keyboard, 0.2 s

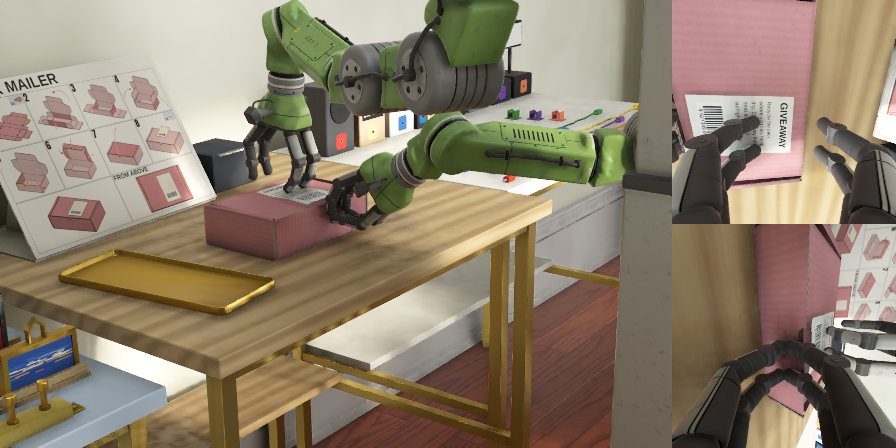R -3 487 1647, -64 56 53, -43 -83 35, 0, tips 19 -5 147, 18 7 147, -18 6 147, -18 -7 147. L -107 449 1732, -11 99 9, -76 -14 63, 63, tips 18 44 147, 18 -35 146, -18 -35 146, -18 44 146. Base. Camera 1316, -1 29 96, 100 3 0

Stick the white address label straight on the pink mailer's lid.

L> d14 f1 s11 z12 index 0 -3 0 middle 0 -4 -1
